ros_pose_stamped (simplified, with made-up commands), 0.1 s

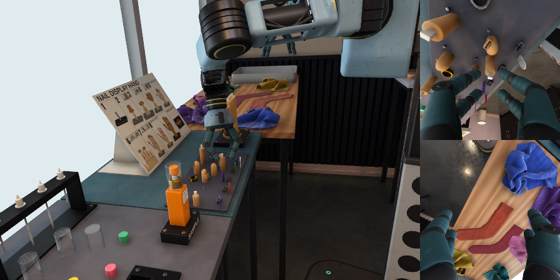R 462 -402 1118, 0 0 -100, 67 74 0, 112, tips 19 -66 131, 19 66 131, -19 66 131, -19 -66 131. L 394 259 904, -23 26 -94, -75 -66 0, 27, tips 18 21 131, 19 -22 131, -19 -21 131, -19 21 131. Base. Camera -27 976 1275, 51 -78 -36, -85 -52 -7
right_pose: {position: {x: 0.4624, y: -0.4016, z: 1.1178}, orientation: {x: -0.361, y: -0.933, z: -0.001, w: 0.001}}
right_gripper: {position: 0.1117}
right_thumb: {thumb_x: 0.0186, thumb_y: -0.0659, thumb_z: 0.1312}
right_index: {index_x: 0.0186, index_y: 0.0657, index_z: 0.1312}
right_middle: {middle_x: -0.0186, middle_y: 0.0657, middle_z: 0.1312}
right_ring: {ring_x: -0.0186, ring_y: -0.0657, ring_z: 0.1312}
left_pose: {position: {x: 0.3937, y: 0.2586, z: 0.9042}, orientation: {x: -0.897, y: 0.405, z: 0.159, w: 0.070}}
left_gripper: {position: 0.0266}
left_thumb: {thumb_x: 0.0184, thumb_y: 0.0212, thumb_z: 0.1313}
left_index: {index_x: 0.0186, index_y: -0.0216, index_z: 0.1310}
left_middle: {middle_x: -0.0186, middle_y: -0.0213, middle_z: 0.1310}
left_ring: {ring_x: -0.0186, ring_y: 0.0210, ring_z: 0.1310}
base: {forward: 0.0000, left: 0.0000, turn_left: 0.000}

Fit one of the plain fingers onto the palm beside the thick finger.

right_pose: {position: {x: 0.4623, y: -0.4015, z: 1.1179}, orientation: {x: -0.361, y: -0.933, z: -0.002, w: 0.001}}
left_pose: {position: {x: 0.3936, y: 0.2588, z: 0.8932}, orientation: {x: -0.897, y: 0.406, z: 0.158, w: 0.070}}
left_gripper: {position: 0.0264}
left_index: {index_x: 0.0186, index_y: -0.0216, index_z: 0.1315}
left_middle: {middle_x: -0.0186, middle_y: -0.0205, middle_z: 0.1310}
left_ring: {ring_x: -0.0186, ring_y: 0.0206, ring_z: 0.1311}
